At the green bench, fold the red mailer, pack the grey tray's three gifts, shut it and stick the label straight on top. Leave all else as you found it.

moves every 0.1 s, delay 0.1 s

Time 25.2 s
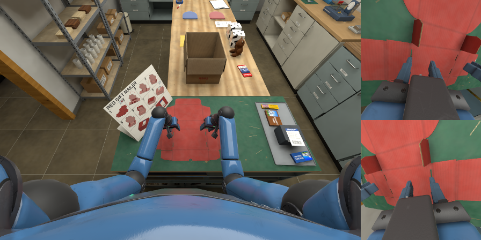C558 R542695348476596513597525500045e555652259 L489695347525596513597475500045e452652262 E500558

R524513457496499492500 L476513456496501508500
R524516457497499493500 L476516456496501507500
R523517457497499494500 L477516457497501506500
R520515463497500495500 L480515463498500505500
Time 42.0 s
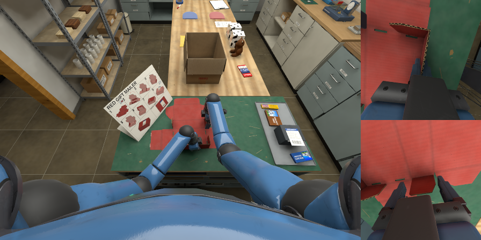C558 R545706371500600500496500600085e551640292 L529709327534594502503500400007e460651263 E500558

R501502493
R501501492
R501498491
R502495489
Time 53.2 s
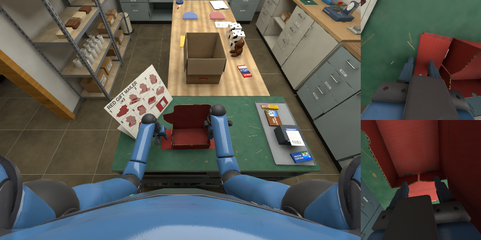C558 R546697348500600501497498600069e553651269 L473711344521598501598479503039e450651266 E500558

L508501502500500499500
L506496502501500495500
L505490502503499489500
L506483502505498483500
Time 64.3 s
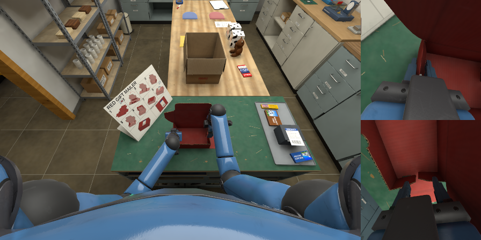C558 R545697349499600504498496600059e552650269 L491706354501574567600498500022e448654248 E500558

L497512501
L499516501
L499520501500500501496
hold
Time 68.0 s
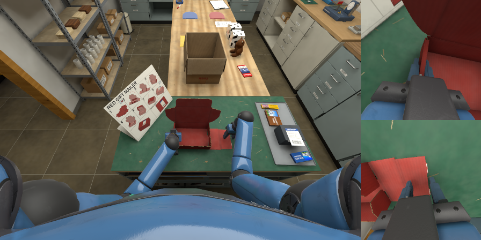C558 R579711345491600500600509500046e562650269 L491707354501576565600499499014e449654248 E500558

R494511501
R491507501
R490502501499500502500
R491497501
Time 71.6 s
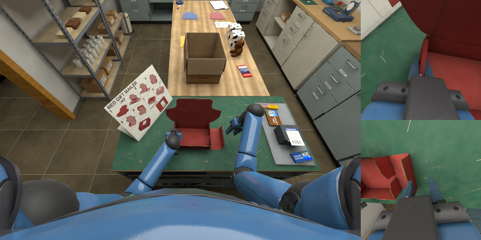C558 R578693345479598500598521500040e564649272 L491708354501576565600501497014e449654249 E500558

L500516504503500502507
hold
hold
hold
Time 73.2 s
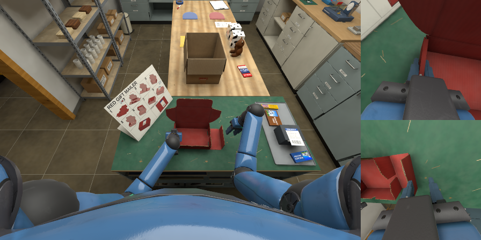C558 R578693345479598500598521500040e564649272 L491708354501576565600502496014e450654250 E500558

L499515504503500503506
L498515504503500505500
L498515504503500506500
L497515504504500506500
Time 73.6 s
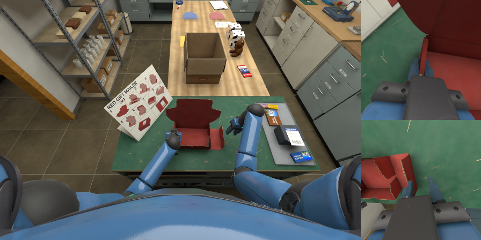C558 R578693345479598500598521500040e564649272 L491708354499576565600505496015e450654250 E500558

L498515504504500505500
hold
hold
hold
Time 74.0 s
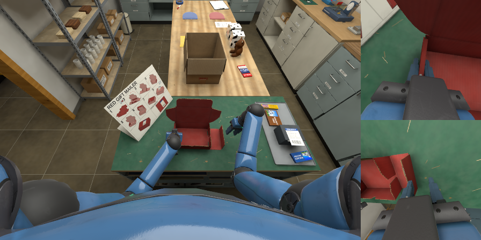C558 R578693345479598500598521500040e564649272 L491708354498576565600507495015e450654250 E500558

hold
R496499500501489499506 L498515504503499503490
R490496496502477498516
R484494494503469497500
R480493495503464496523
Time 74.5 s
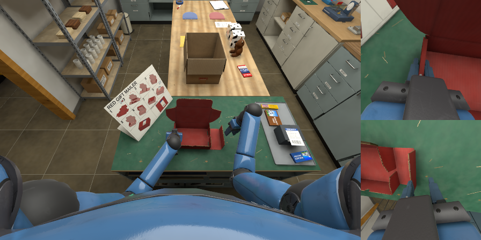C558 R573691343483598497594517529040e562650270 L491708355498576565600507495015e450654250 E500558

R477497498503461496500
R474501502503460496517
R472504506504460496500
R471506508504461496506
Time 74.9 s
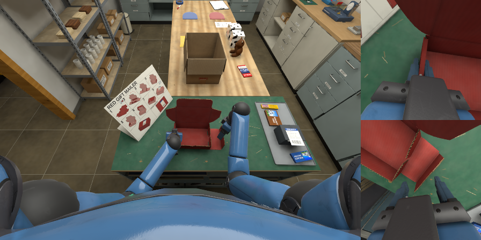C558 R562690342492600496561508579070e557651268 L491708354498576565600506495015e450654250 E500558

R470507508503461496500
R471508508503462497500
R479510507503471498500 L500512504503500501500
R488512505502482499500 L501508504503500498510
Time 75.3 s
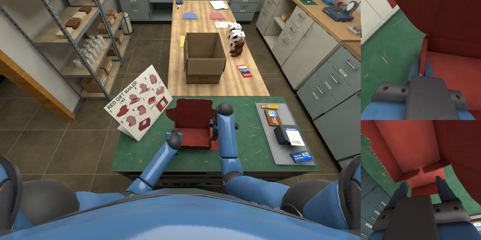C558 R550693344500600499512501599076e554651267 L491708354499576565600505496014e450654250 E500558

R495515504500492500500 L503505504503500497504
R498516503500498500503 L503502504504500496500
R500514502500500500504
R500517500 L500504502
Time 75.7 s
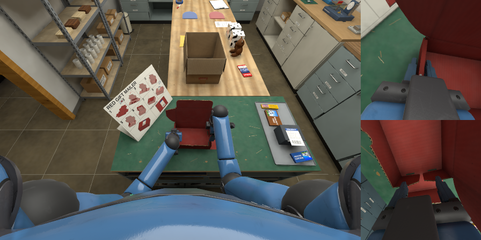C558 R548696345500600500504500600073e553651267 L492707355504575566600499496025e449654249 E500558

R500518499 L500504502501500501500
R500518499498500501495
R500519499 L500505502
hold
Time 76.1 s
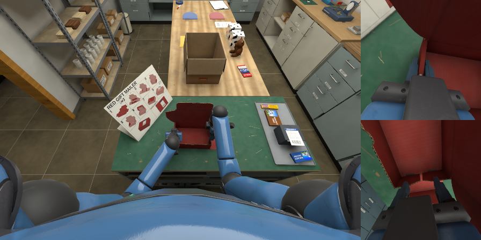C558 R548697345500600500504500600064e553651267 L492707355504575566600499496018e449654249 E500558

hold
R499516499 L499505502501500500495
hold
hold
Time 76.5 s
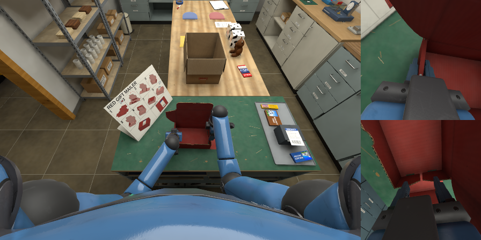C558 R547697345500600500504500600065e553651267 L492707355504574567600499496016e449654249 E500558

L500505502500500501495
hold
L501505502501500500496
L500507502501500500496
L500509502500500501505
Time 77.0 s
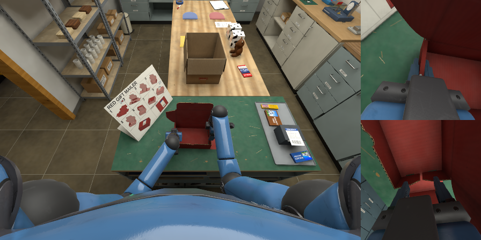C558 R547697345500600500504500600065e553651267 L492707355503574567600499496014e449654249 E500558

L499512502500500502500
L498515502
L498517502500499502500
L498517502501499503500
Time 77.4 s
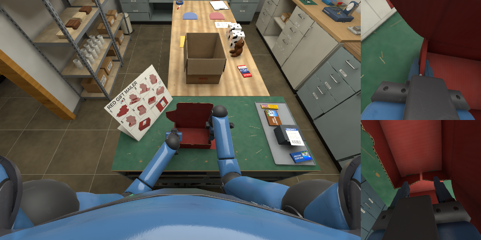C558 R547697346500600500504500600065e553651268 L492708355502575566600501496014e449654250 E500558

L497516503501500503500
L497517503501499504500
hold
L497517503502499503500
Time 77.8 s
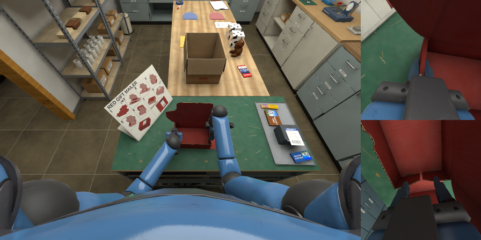C558 R547697346500600500504500600065e553651268 L492708356501575566600503496014e450654251 E500558

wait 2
L497517503502499504508
L497517503502499505500
L497517502502499506500
L497516502502499506510
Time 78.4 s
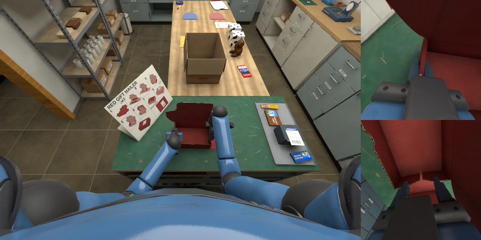C558 R547697346500600500504500600065e553651268 L492708356499575566600506495015e450654251 E500558

hold
L498515503503498503500
L498515503
hold
L498515503503498502497
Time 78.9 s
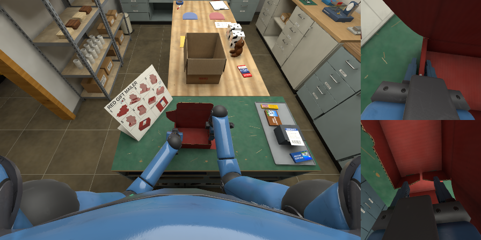C558 R547697346500600500504500600065e553651268 L491708355497576565600508495024e451654252 E500558

hold
hold
L498515503504498502497
hold
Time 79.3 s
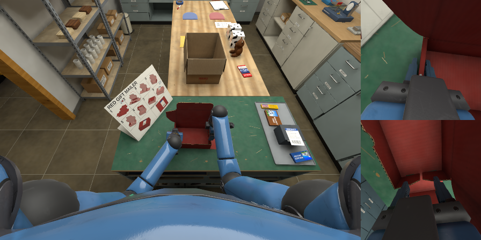C558 R547697346500600500504500600065e553651268 L491708355497576565600508494018e451654252 E500558

L498515503504498501512
L499515503
L499515503504498502500
hold
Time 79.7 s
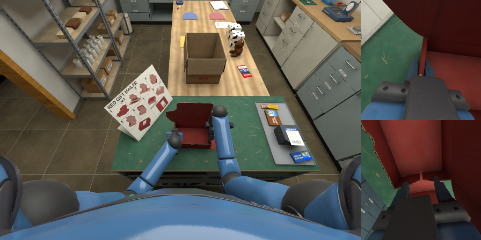C558 R547697346500600500504500600065e553651268 L492708355498576565600508494018e451654252 E500558

hold
hold
hold
hold
R500502499 L501511503504497496490
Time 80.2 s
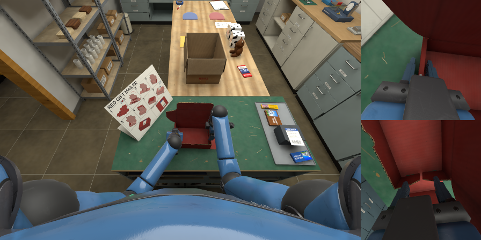C558 R548697346500600500504500600065e553651268 L492708355498576565600508494030e451654252 E500558

R500488500498502500500 L503508503504497491470
R505479502499510501496 L502507503504498494500
R512478501498520502489
R519488500497529503500
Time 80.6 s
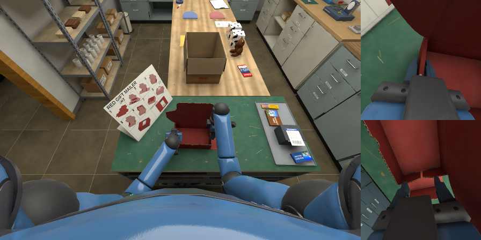C558 R549689344499600498519502598067e554651268 L492707354504576565600499495014e449654248 E500558

R524499500496535504483
R525504501496538504500
R525504501496539504493
R525503501496539504500
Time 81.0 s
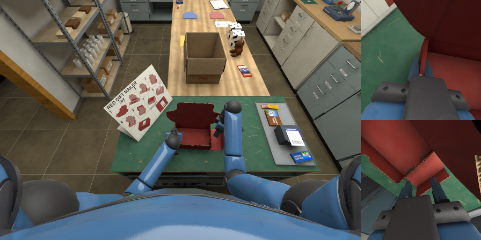C558 R560689343490599496569510572043e557650269 L492708354504576565600500495013e449654248 E500558

R526504501496539504497
R528506501496539504500
R530508501496538503500
R529510500496532503500
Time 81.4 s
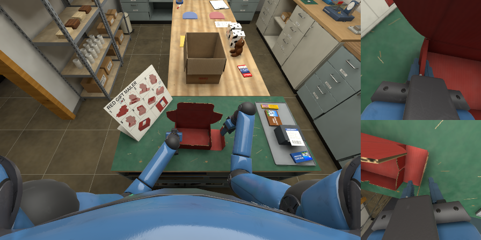C558 R572691343482598498596518520040e561650269 L492708354504576565600500495013e449654248 E500558

R526510500497525503500
R516506501498514501500
hold
hold
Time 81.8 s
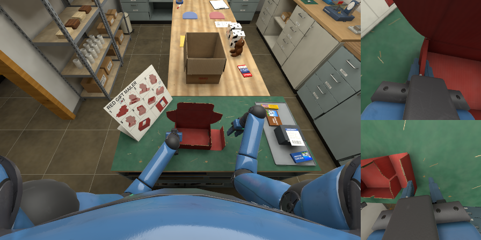C558 R579693343479598500598521497040e564650270 L492708354503576565600500495013e449654248 E500558

R500501502500500500500
R500503501
R500511499
R499519497500501500500
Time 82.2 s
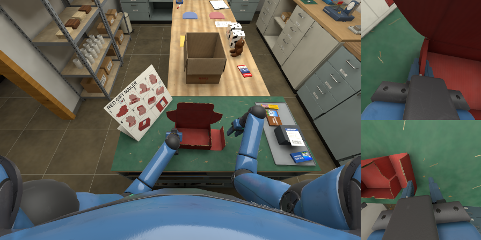C558 R579695342479598500598521497040e564650269 L492708354503576565600500495013e449654248 E500558

R495524496500502500500
R490526497500502500500
R481523500
R474519502
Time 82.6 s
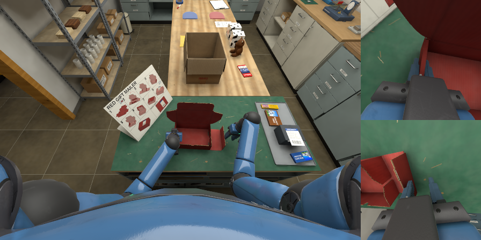C558 R574705341479598500598521494040e561651265 L492708354503576565600500495013e449654249 E500558

R476517502
R483517502
R489514502
R492511501
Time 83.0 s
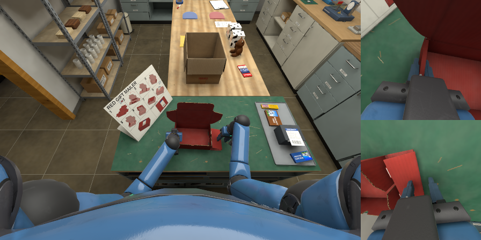C558 R566711341479598501598521494040e559652264 L492708354503576565600500495013e449654249 E500558

R493507501
R491507501
R489507501
R489505501
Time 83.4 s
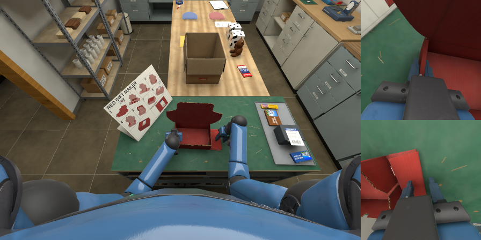C558 R564712342481598501598519494042e558652264 L492708355503576565600500495013e449654249 E500558

R490500501501500507500
R492493502503501514500
R496485502505501518500
R494479502506502521500
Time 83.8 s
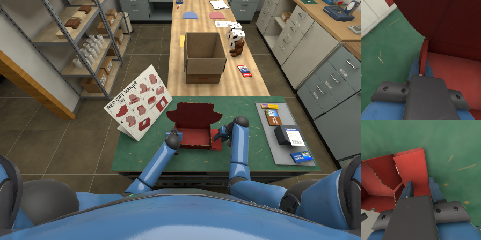C558 R561708341466594506594534494042e559652262 L492708354503576565600500495013e449654248 E500558

R491478502506503521500
R489479502506503518500
R486482502505502511500
R484485503503501502500
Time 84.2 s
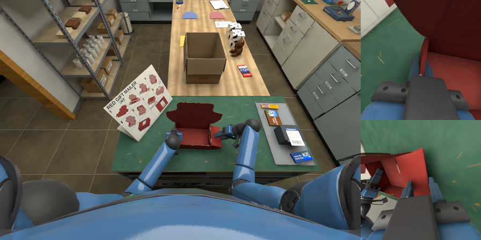C558 R558699342445582515583556494042e560652259 L492708354503576565600500495013e449654248 E500558

R483490503501501492500
R484495503499500485500
R484499503498499480500
R485501503499500478500
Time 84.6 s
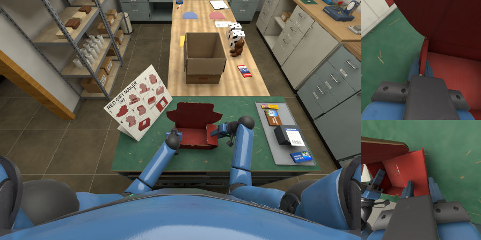C558 R552695342464592515593537494041e557653257 L492708354503576565600500495013e449654249 E500558

R485502503499500478500
R485503503499500477500
R486505503499500477500
R488506503499499478504
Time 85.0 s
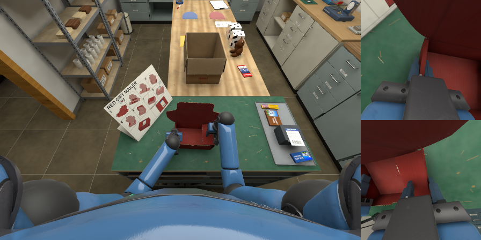C558 R546695343499599513600502494041e553653257 L492708354503575566600500495013e449654249 E500558

R493506502499499481500
R498505502499500486515
R503505502499500492500
R507503502500500497510
